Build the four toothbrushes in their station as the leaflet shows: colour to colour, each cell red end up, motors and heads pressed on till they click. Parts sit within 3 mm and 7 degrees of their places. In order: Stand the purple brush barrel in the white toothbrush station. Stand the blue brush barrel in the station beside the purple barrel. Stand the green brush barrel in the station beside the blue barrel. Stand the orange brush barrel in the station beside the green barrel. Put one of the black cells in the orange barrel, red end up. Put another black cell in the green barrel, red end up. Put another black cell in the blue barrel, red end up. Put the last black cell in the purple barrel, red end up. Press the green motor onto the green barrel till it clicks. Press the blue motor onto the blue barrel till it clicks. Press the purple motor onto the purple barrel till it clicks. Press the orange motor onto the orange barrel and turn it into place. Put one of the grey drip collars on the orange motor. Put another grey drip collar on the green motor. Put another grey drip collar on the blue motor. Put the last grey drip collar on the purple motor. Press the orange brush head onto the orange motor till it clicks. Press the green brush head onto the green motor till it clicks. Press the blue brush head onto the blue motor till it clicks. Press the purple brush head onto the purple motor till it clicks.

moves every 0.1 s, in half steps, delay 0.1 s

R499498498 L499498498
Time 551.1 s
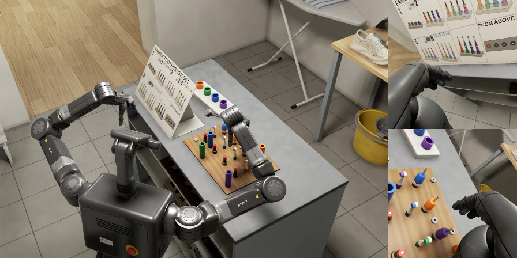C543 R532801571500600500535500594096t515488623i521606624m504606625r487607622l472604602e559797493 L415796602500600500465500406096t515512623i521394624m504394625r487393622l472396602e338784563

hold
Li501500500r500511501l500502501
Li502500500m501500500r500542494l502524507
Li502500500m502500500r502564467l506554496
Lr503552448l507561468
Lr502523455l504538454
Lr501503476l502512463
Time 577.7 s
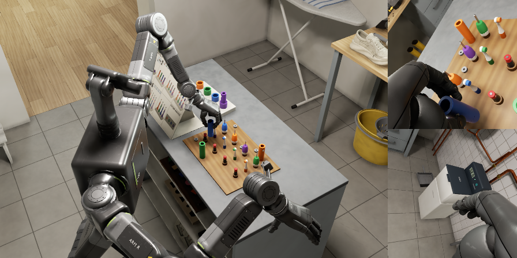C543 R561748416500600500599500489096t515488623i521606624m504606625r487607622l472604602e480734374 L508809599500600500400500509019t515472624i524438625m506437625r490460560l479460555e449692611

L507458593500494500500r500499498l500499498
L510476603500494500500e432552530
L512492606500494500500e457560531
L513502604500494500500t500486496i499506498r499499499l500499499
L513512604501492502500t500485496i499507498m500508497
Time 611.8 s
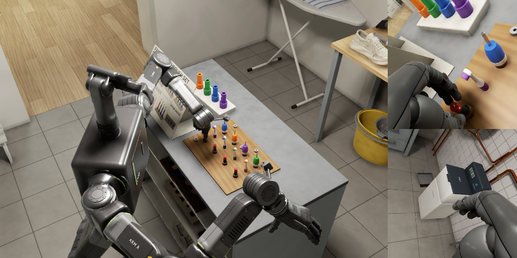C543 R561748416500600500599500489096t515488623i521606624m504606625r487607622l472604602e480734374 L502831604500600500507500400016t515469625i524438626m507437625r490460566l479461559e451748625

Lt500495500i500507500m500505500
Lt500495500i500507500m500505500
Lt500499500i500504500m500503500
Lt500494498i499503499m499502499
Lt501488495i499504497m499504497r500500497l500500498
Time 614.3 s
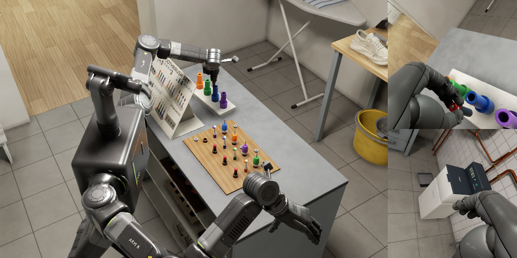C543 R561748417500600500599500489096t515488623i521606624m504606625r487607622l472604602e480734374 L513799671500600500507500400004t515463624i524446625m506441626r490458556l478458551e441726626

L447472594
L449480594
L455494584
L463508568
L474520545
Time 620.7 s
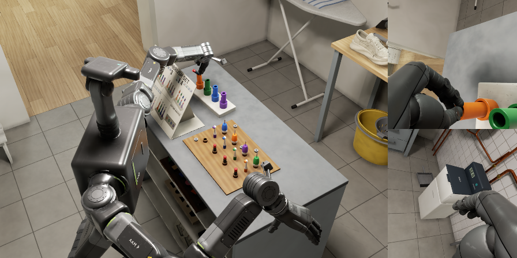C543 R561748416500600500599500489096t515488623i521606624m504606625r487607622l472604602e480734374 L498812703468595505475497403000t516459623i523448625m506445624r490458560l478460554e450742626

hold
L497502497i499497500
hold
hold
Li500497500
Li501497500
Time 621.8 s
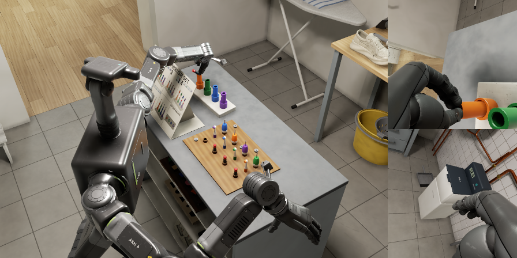C543 R560748416500600500599500489096t515488623i521606624m504606625r487607622l472604602e480734374 L498812703468595505475496403002t515461624i523445623m507442624r490458560l478460554e450742626

L497500499500500496500i501495501m499503498
L495500498502500490500i500494502
L495496498503500488500t499499499i500495501
L494498496503500483500t500497499i500495501m499501499
L492498497504500480500t500495499m499500500
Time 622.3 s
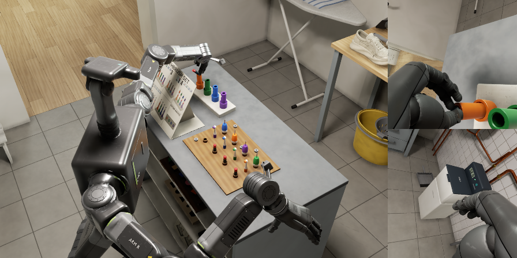C543 R561748416500600500599500489096t515488623i521606624m504606625r487607622l472604602e480734374 L498812703473596506474499403006t515462624i524438625m507443623r490458560l478460554e448739626

L492498497504500480500t500494499i501496501m499499501
L493498499504500480500t500493498i501496500
L495500498503500483500t500493498i501496500m501501501
L495502498501500488500t500494498i500496500m501502500
L497502497501500493500t500496498i501495500m501504499
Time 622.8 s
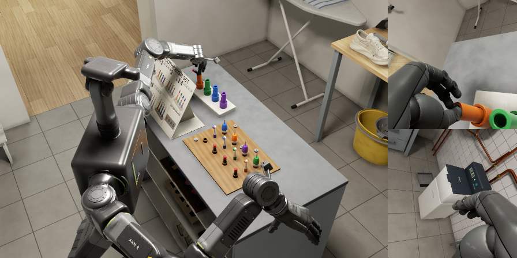C543 R560748416500600500599500489096t515488623i521606624m504606625r487607622l472604602e480734374 L497812703491599510475507404007t515458624i525431625m507441625r490458560l478460554e443730626

Lt499498499i501495501m500505498
Lt499501500i501495501m500505498
Lt498503500i501495500
Lt498504501m499505498
Lt497504501m499504498
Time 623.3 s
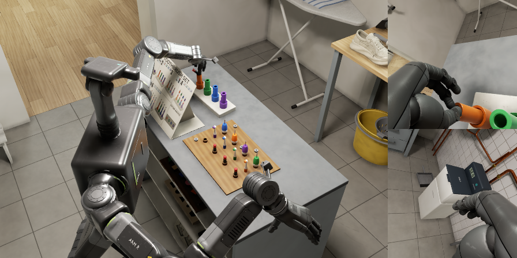C543 R560748416500600500599500489096t515488623i521606624m504606625r487607622l472604602e480734374 L497812703493599510475508404010t515459623i526424626m508443624r490458560l478460554e442730626

Lt497503501i498499500m499502498
L497502497t497502501m499501499
Lt497500501i498500500m499499499
Lt497499501i498500500m499499500
Lt497499500i498500500m500499501
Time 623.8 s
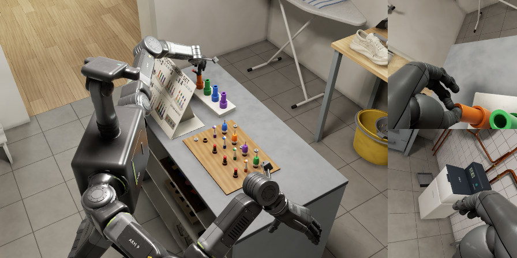C543 R560748416500600500599500489096t515488623i521606624m504606625r487607622l472604602e480734374 L497812703493599510475508404011t514459624i525422626m506443623r490458560l478460554e442729626

Lt497501500i498500500
Lt497505500i498500500m501501501
Li498500500
Lm501502500
Lt497504500m501502499
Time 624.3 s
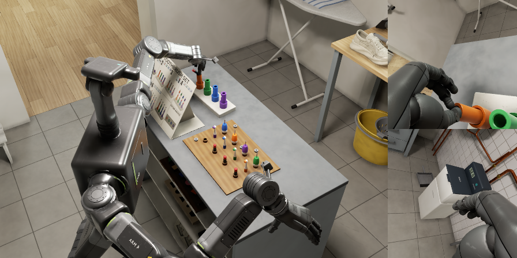C543 R561748416500600500599500489096t515488623i521606624m504606625r487607622l472604602e480734374 L497812703493599510475508404012t514460624i521422626m507442625r490458560l478460554e442730626

Lt497503500
Lt497502500m500501499
Lt498499500m499501499
Lt498497499m499500499
Lt498495499
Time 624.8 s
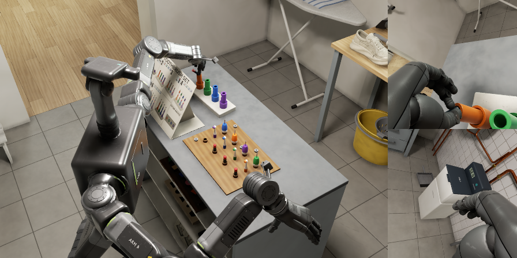C543 R561748416500600500599500489096t515488623i521606624m504606625r487607622l472604602e480734374 L497812703493599510475508404013t513461623i521422626m507443624r490458560l478460554e442730626

L495502498t499494499m499500499
Lt498495500m499502500
Lm499504500
Lt498498500m500503500
Lt498501500m501504500
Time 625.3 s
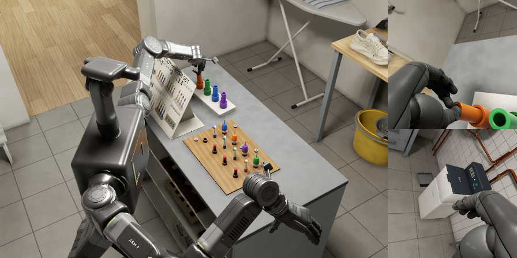C543 R560748416500600500599500489096t515488623i521606624m504606625r487607622l472604602e480734374 L497812702493599510475508404011t513457624i521422626m506440625r490458560l478460554e442729626

Lt496506501m499502501l501500500
L496504500
Lt496507501m499501500
Lt496507501m499500500
Lt497505500m499498499
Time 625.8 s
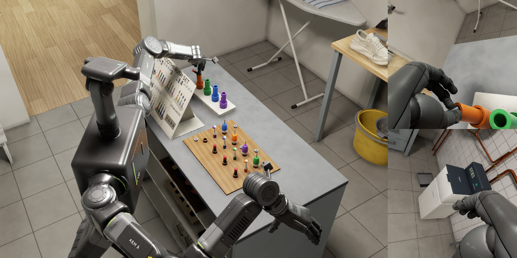C543 R561748416500600500599500489096t515488623i521606624m504606625r487607622l472604602e480734374 L497812702493599510475508404016t512463625i521422626m505441626r490458560l479460554e442729626

Lt498505500m499497500
Lt498504500m499497500
Lt500502500m499499500
Lt502497500m499501500
Lt503495500m499503500
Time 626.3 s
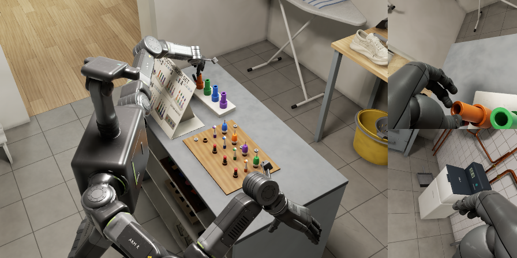C543 R560747417500600500599500489096t515488623i521606624m504606625r487607622l472604602e480734374 L496813703493599510475508404022t510468625i521422626m504438625r490458560l479460554e442729626

Lt503497501
Lt503497501m500503501
Lt503496500m501502500
Lt503495499m501500500
Lt502502500m501498500
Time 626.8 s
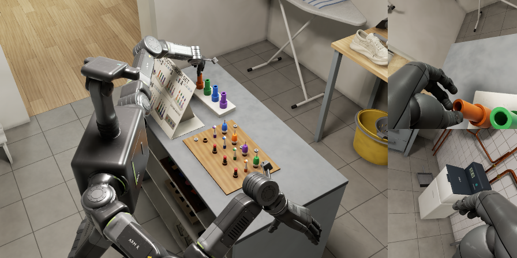C543 R560748416500600500599500489096t515488623i521606624m504606625r487607622l472604602e480734374 L496812702493599510475508404016t513463626i521422626m504442626r490458560l479460554e442729626

Lt502505501m500498500
Lt501505501
Lt501505500
Lt501504500
Lt501504500
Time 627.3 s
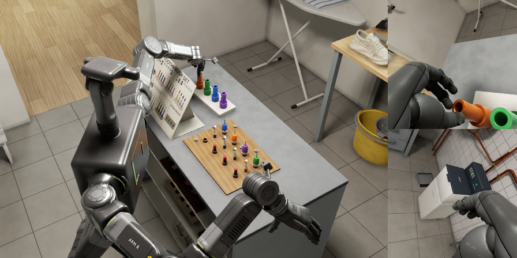C543 R560748416500600500599500489096t515488623i521606624m504606625r487607622l472604602e480734374 L496813703493599510475508404021t514468626i521422626m504441625r490458560l479460554e442729626

Lt501499500
L499492498t498495499
L499478498m500499500
L499460494500498500500t497495499
L495444480500494500500t499497499
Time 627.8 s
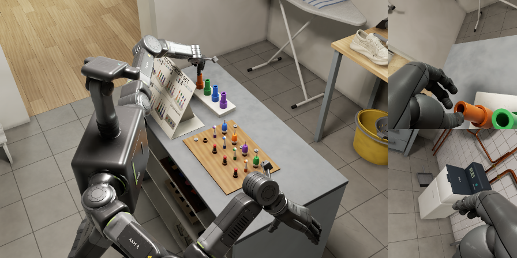C543 R560748417500600500599500489096t515488623i521606624m504606625r487607622l472604602e480734374 L497810703493599510475508404019t513466626i521422626m504440625r490458560l479460554e442729626

L490436465497488503500
L485428448494480505500t500499499
L483428433490472507500
L483430429488468508500
L484434431486466508500
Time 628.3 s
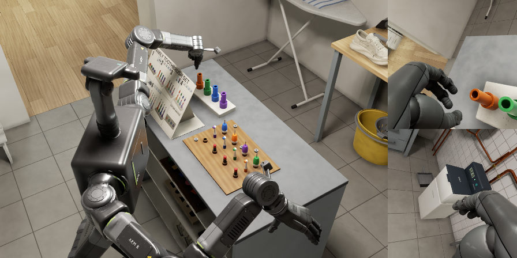C543 R560748416500600500599500489096t515488623i521606624m504606625r487607622l472604602e480734374 L493793690488599504491503400017t513463624i521422626m504440625r490458560l479460554e436716624

L483434433486466508500
L482436436486466508500
L483440438487470506500
L485446443489476505500
L487456453491482504500
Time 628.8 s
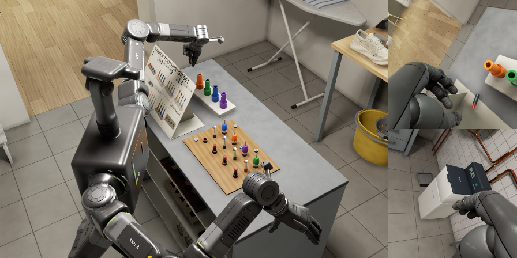C543 R560748417500600500599500489096t515488623i521606624m504606625r487607622l472604602e480734374 L489777673483598489520493402017t513463624i521422626m504440625r490458560l479460554e433707621

L489472461493488503500
L490486469
L494496477498498501500
hold
hold
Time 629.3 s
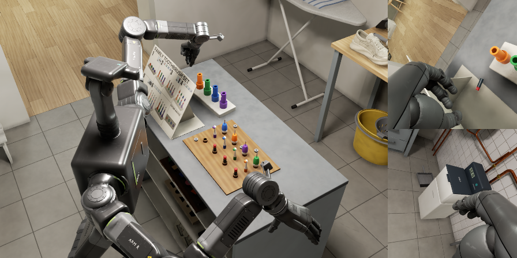C543 R560748416500600500599500489096t515488623i521606624m504606625r487607622l472604602e480734374 L486772665482597485528490404017t513463624i521422626m504440625r490458560l479460554e430703619

hold
B499501500
B497503499
B493506497
L497498499 B489510496
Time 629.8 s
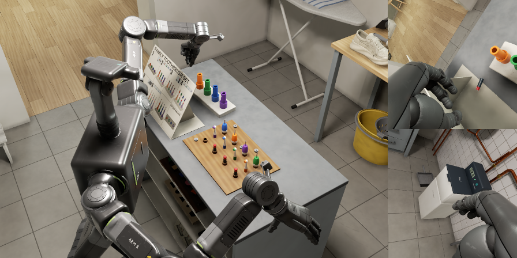C543 R559748417500600500599500489096t515488623i521606624m504606625r487607622l472604602e479734376 L486772666482597484527490404017t513463624i521422626m504440625r490458560l479460554e430703620

B485514495
B481518494
B477522492
B473526491
B470529490
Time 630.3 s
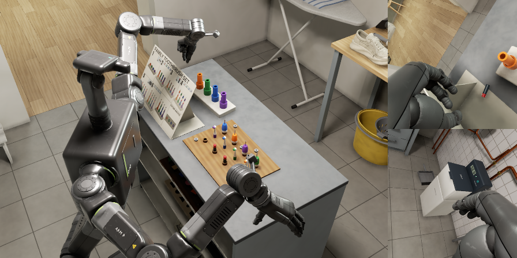C543 R547748425500600500599500486096t515488623i521606624m504606625r487607622l472604602e466734386 L481772676482597485525490404017t513463624i521422626m504440625r490458560l479460554e423703632

B467531489
B463535487
B460538486
B458540485
B456542485
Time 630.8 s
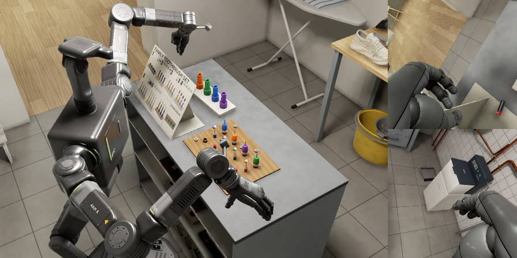C543 R529748439500600500598500482096t515488623i521606624m504606625r487607622l472604602e448734401 L473772692481597486521490403017t513463624i521422626m504440625r490458560l479460554e415703648

B453545484
B451547484
B451548483
B449549482
B447550482
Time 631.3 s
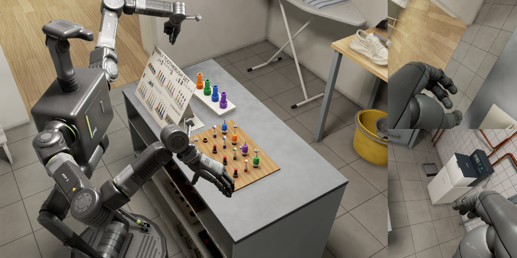C543 R500748464500600500597500475096t515488623i521606624m504606625r487607622l472604602e415734433 L462772720480597487514490402017t513463624i521422626m504440625r490458560l479460554e400703682

B447551482
B447552482
B447552481
B446552481
B447551482
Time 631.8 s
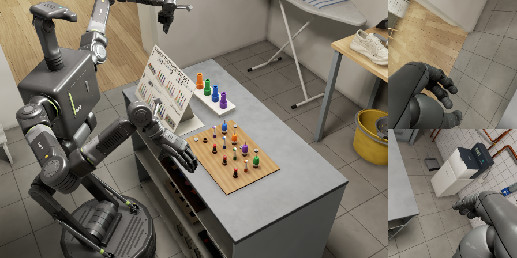C543 R472748490500600500595500468096t515488623i521606624m504606625r487607622l472604602e385734466 L452772749479597488507490401017t513463624i521422626m504440625r490458560l479460554e388703715

B448549483
B449549482
B451547483
B452546484
B454544484
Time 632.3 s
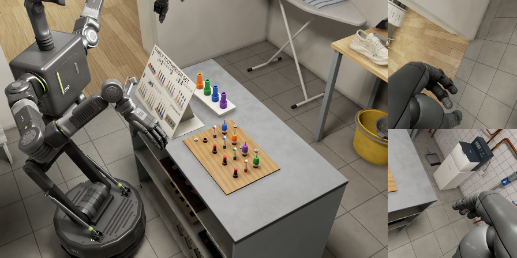C543 R448747517500600500593500462096t515488623i521606624m504606625r487607622l472604602e360734498 L445772776479597490501490401017t513463624i521422626m504440625r490458560l479460554e379703747

B457542485
B459539486
B462536487
L500496494500500500500 B465534488
B468530489
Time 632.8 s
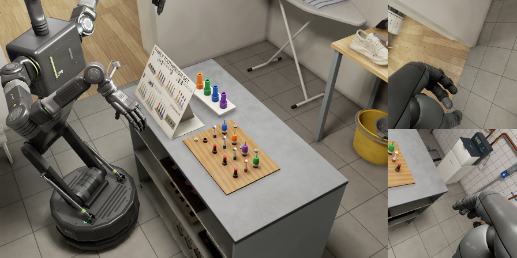C543 R432747537500600500591500458096t515488623i521606624m504606625r487607622l472604602e344734520 L441772796478597491496489401017t513463624i521422626m504440625r490458560l479460554e374703768

B472526490
B475524491
B479521493
B482517494
B486512495
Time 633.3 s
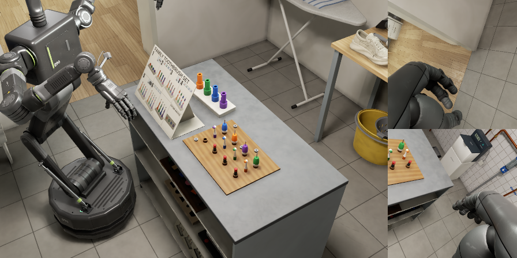C543 R420747553500600499589500455096t515488623i521606624m504606625r487607622l472604602e331734541 L439772812478597491492489401017t513463624i521422626m504440625r490458560l479460554e370703788

B490509497
B495505499
hold
hold
hold
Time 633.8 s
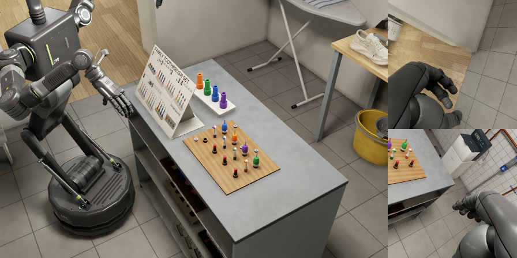C543 R418747556500600500589500454096t515488623i521606624m504606625r487607622l472604602e328734545 L438772814478597491492489401017t513463624i521422626m504440625r490458560l479460554e369703791

hold
hold
hold
hold
hold
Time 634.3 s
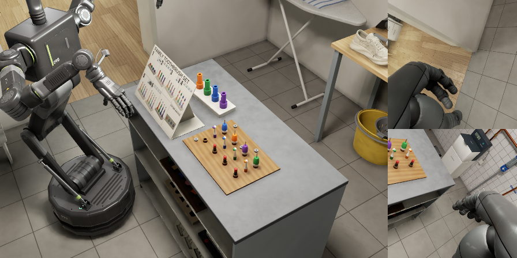C543 R419747556500600500589500454096t515488623i521606624m504606625r487607622l472604602e329734545 L439772814478597491492489401017t513463624i521422626m504440625r490458560l479460554e370703791

hold
E495505
L499498499 E474523
E443551
E411579
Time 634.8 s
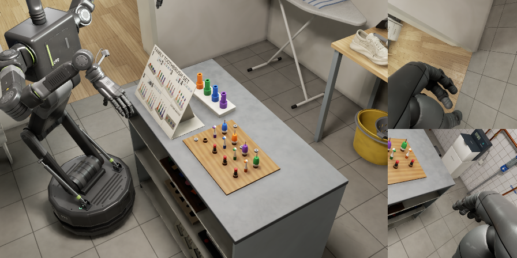C543 R419748556500600500589500454096t515488623i521606624m504606625r487607622l472604602e329734545 L439772814478597491492489401017t513463624i521422626m504440625r490458560l479460554e370703791

E392597
E391597
E410581
E443551
hold
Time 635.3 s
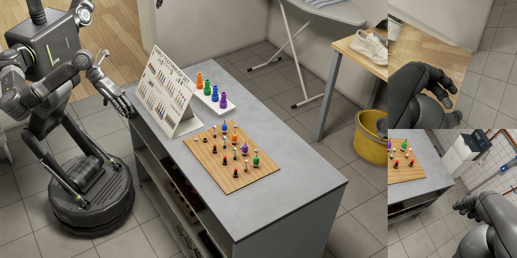C543 R419748556500600500589500454096t515488623i521606624m504606625r487607622l472604602e329734545 L439772814478597491492489401017t513463624i521422626m504440625r490458560l479460554e370703791

hold
hold
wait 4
Lt500505501i500496501m500504498
Lt500520503i498489501m501514485r500500501
Lt502534502i496480500m502518467r500500502l500500502
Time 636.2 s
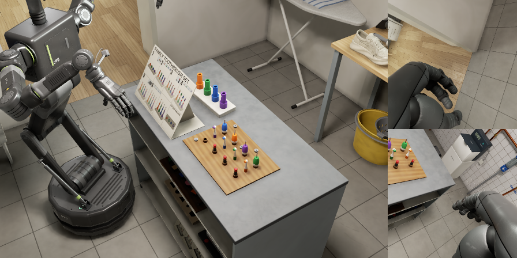C543 R419748556500600500589500454096t515488623i521606624m504606625r487607622l472604602e329734545 L439772814478597491492489401018t513464624i521421626m504441625r490458560l479460554e370703791

Lt503538499i495480498m502512457l501501503
Lt502529497m501502466r500500502l501502503
Lt501519496i498491498r500500502l500501503
hold
Lr500500502
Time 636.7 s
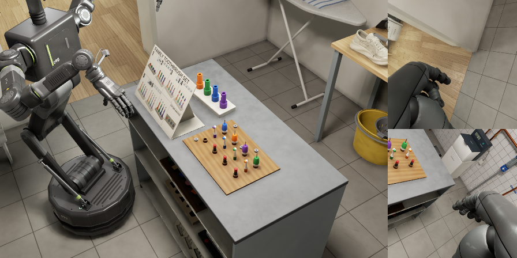C543 R419748556500600500589500454096t515488623i521606624m504606625r487607622l472604602e329734545 L439772814478597491492489401069t515510624i515396624m506456575r490458563l479461558e370703791

Lm500500499l500500501
Lr500501501
Lr500501501
hold
L499498494500504498500t500496501i500510502r500501501
L502504484501518496500t500491502i500515502
L504510474499532492500t500489501i500516501
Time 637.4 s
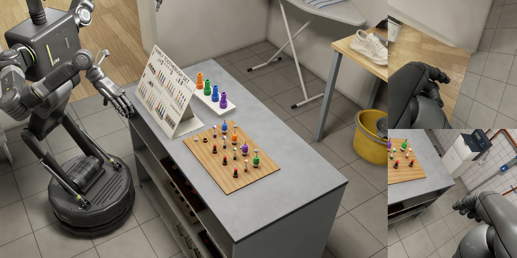C543 R419748556500600500589500454096t515488623i521606624m504606625r487607622l472604602e329734545 L439773813479597493486490402064t515509624i515403625m506456574r490460566l479461559e368703791

L502512468499536490500t500487500i500512500
L505512466499536490500t500489500i500511500
L507512465499536492500t500489500i500512500
L507514465497538492500t500487500i500512500
L507514463495536491500t500489500i500512500
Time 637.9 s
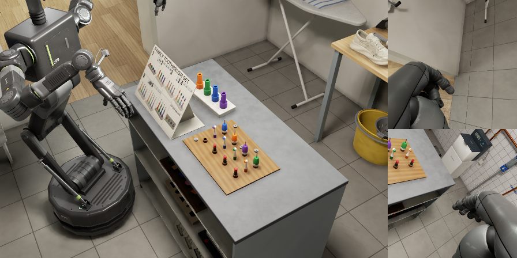C543 R418748555500600500589500454096t515488623i521606624m504606625r487607622l472604602e329734545 L441777805484599498457491410038t515492625i515421626m506456574r490460566l479461559e363702792

L507514461495536489500t500490500i500505500
L508512459495536491500t500491500i500505500
L508512457495538491500t500495500i500501500
L510512457495538491500t500495499i500511498m500500499r500500499l500500499
L512514455495536491500t500499500i499502500m500500501r499500500l500500501
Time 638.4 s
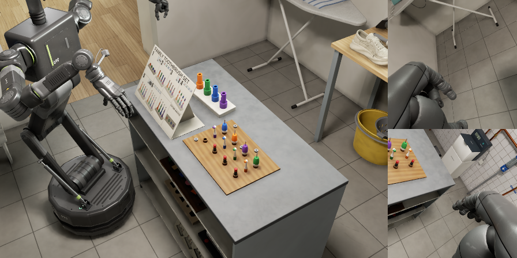C543 R419747556500600500589500454096t515488623i521606624m504606625r487607622l472604602e329734545 L443781795492600497428492431020t515479624i516430626m506456574r490460566l479461559e357703793

L513516453493536493500t500497499i500503499m500500501l501500500
L513516451493536495500t501487497i502510497m500500498r500499498l500499499
L513516449493538495500t500498500i500498500m501500500r501500500l501500500
L515514448491536493500t500497500i500502500m500500499
L516516446491536495500t499505502i498492502m500500501r500500501l500500501
